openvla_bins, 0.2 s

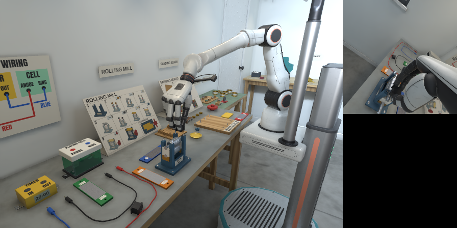R 36 47 905, -3 96 29, -58 22 -79, 21, tips 21 42 177, 33 84 179, 9 86 178, -15 61 80, -31 60 72. Base. Camera 527, 0 -94 -33

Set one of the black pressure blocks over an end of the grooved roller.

128 129 128 128 128 128 12 128 128 128 128 128 128 128 128 128 128 128 128 128 128 128 128 128 128
